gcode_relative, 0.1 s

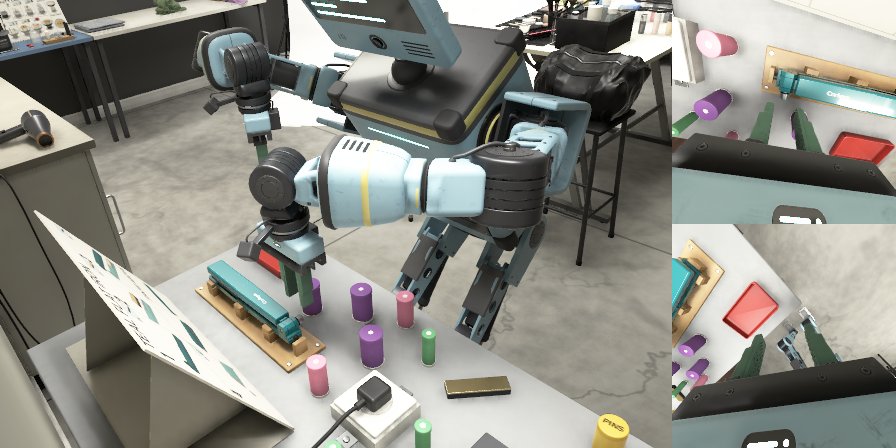R 406 -159 177, -1 0 -100, -51 -86 0, 55. L 561 143 98, -1 1 -100, 0 -100 -1, 29. Base. Camera 933 732 644, -53 -67 -52, -75 65 -8

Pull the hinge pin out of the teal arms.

T1 G91 G1 X0.3 Y0.4 Z-0.5
T2 G91 G1 X0.0 Y-0.1 Z-0.9
